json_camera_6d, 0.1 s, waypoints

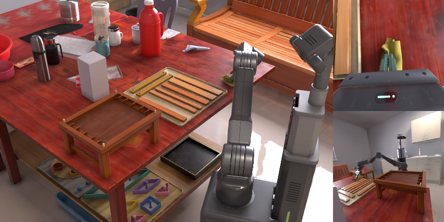R 351 -170 2302, -43 45 78, 67 -43 61, 3. Base. Camera 1201, -1 -82 -57
{"arm": {"position": [0.351, -0.170, 2.302], "rotation": [-0.608, -0.785, 0.117, 0.668, -0.427, 0.609], "gripper": 0.003}, "base": [0.000, 0.000, 0.000]}

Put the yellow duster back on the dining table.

{"arm": {"position": [0.351, -0.170, 2.302], "rotation": [-0.610, -0.784, 0.116, 0.667, -0.429, 0.609], "gripper": 0.042}, "base": [0.000, 0.000, 0.000]}
